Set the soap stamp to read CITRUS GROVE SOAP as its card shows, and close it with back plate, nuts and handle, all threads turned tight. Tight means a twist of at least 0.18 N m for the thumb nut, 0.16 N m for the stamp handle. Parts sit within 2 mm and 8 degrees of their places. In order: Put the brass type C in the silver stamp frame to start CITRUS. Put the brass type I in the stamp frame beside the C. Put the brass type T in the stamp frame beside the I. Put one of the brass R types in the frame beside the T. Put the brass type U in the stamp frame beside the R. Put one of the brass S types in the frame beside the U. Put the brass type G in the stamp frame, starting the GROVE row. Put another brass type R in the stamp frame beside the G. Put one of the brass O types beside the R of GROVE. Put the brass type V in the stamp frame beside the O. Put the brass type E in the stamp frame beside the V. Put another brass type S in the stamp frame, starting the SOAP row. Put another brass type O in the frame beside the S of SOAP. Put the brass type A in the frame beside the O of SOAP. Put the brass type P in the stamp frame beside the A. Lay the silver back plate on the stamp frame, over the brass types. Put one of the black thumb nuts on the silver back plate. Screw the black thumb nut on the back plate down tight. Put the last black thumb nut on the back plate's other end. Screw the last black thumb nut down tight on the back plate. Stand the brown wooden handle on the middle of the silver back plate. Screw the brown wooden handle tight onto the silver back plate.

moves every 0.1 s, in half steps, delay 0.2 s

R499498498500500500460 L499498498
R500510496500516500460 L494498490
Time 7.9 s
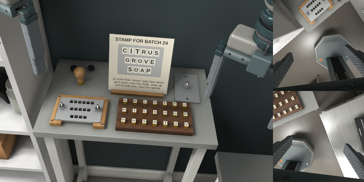C546 R561613351500600500584500446128e579558268 L444598366500600500584500446128e361528384

R501530490500542500460 L484498477
R502558485500568500460 L473498458
R503580477500588500460e515526482 L464498443
R504598475500602500470e516530476 L459498436
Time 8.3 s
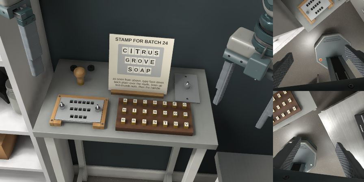C546 R562616350500600500576500435072e579559268 L442598364500600500584500446128e360528384

R506608471500610500500e518534475 L458500437
R507606473502612499500e516532479 L463500445
R505594476502610499500 L471500455
R503574482502604499500 L479498468
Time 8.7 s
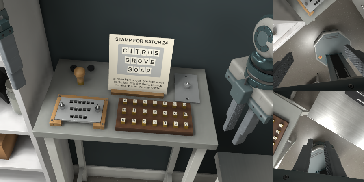C546 R563633346500600500527500404028e582564264 L436598354500600500584500446128e356526380

R501554486501594502500
R501534490501570502500
hold
R498506497500516500500
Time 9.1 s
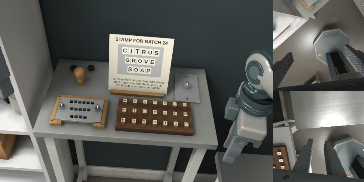C546 R564646343500600500465500406028e584569260 L433598349500600500584500446128e353524378

hold
hold
hold
hold
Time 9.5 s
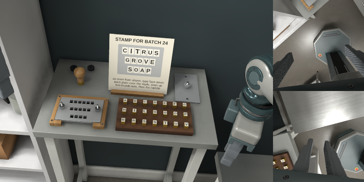C546 R564647343500600500458500409028e584569260 L433598349500600500584500446128e353524378

hold
R498496497 L498498497
R496494498
hold
L496498498
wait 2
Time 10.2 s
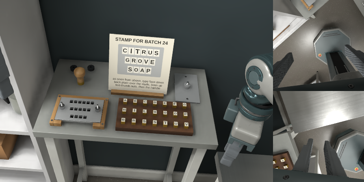C546 R563647342500600500458500409028e584569260 L433598349500600500584500446128e353524378

hold
B500500501
B501501510
B503502525
B504503542
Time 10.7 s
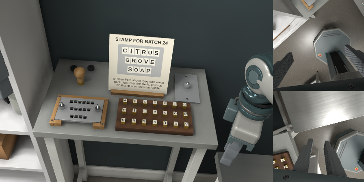C546 R563647343500600500459500409028e584569260 L433598349500600500585500447128e353524378

B505504555
B506505564
B507505568
R498498497 B507505568
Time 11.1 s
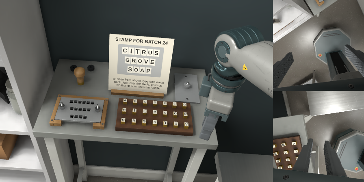C546 R550647364500600500471500404028e582569281 L420598352500600500591500459128e340524371

L500498496 B506505563
B505504554
B504503541
B503501525
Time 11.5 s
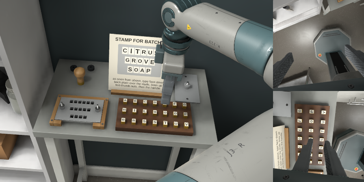C546 R526647390500600500491500400028e574569316 L401598353500600500597500477128e318524356

hold
hold
hold
hold
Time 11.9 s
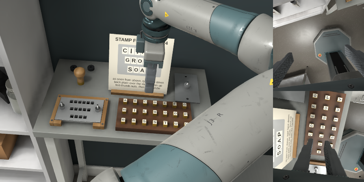C546 R518647397500600500497500400028e569569330 L395598352500600500599500483128e311524348

hold
R496512505
R499530510
R499550517
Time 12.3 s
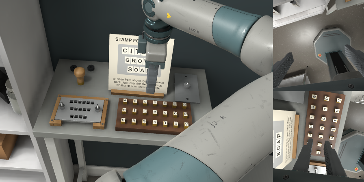C546 R518647397500600500497500400028e569569330 L395598352500600500599500483128e311524348

R500562523
R498568524
R498568524
R499560522
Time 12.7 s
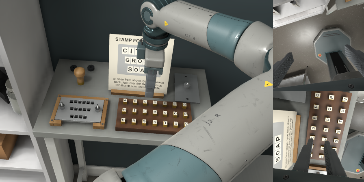C546 R518655401500600500497500400028e568572332 L395598352500600500599500483128e311524348

R499550517e487522524
R499546510
R499546503
R499542498
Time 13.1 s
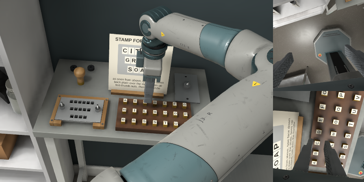C546 R518666404500600500497500400028e566578336 L395598352500600500599500483128e311524348

R499532498
R499518498
hold
hold
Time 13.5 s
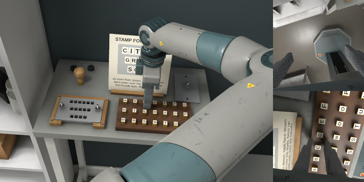C546 R518673405500600500497500400028e566581338 L395598352500600500599500483128e311524348

hold
R499498498500500500480
hold
hold
hold
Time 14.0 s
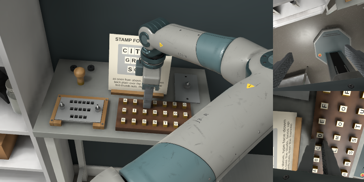C546 R518673405500600500497500400014e566582338 L395598352500600500599500483128e311524348

R499496498
R499478498
R496458498
R489442497
R475440496
R445448498e474470523
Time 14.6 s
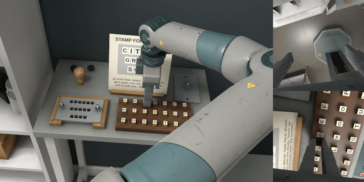C546 R518671405500600500497500400014e566580338 L395598352500600500599500483128e311524348

R415458497e458470539
R387474497e444474554
R371486498e433480563
R363494497
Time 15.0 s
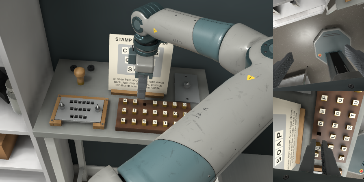C546 R511662405500600500497500400014e563575340 L395598352500600500599500483128e311524348

R360496495
R360498495
R362500496
R372506497e410496560
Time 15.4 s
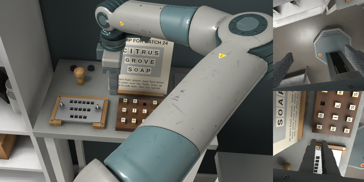C546 R488660405500600500497500400014e551572351 L395598352500600500599500483128e311524348

R386512496
R412524497
R440534496
R468538498
